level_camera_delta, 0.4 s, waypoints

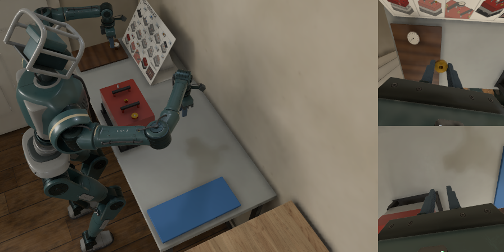R 12 1323 1157, 0 100 0, 46 0 -89, 28. L -372 1379 1679, 0 100 2, 29 2 -96, 29. Base. Camera 2319, 2 78 63, 100 -3 0

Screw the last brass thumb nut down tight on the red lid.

R500500500 L528470381499449500472 B500500500
